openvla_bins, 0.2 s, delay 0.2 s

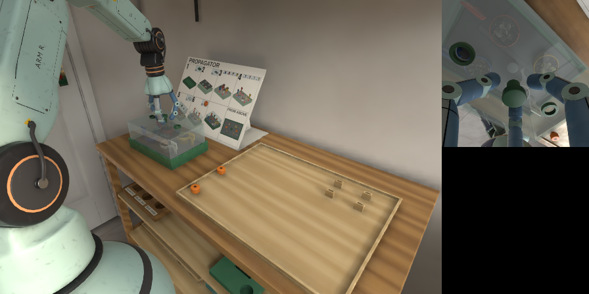R -198 -103 900, 8 88 47, 85 19 -50, 36, tips 0 -29 147, 21 12 147, -22 13 147. Base. Camera 474, -3 -87 -49

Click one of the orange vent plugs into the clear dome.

142 135 100 127 113 121 67 128 131 127 128 128 128 128 128 128 128 128 128
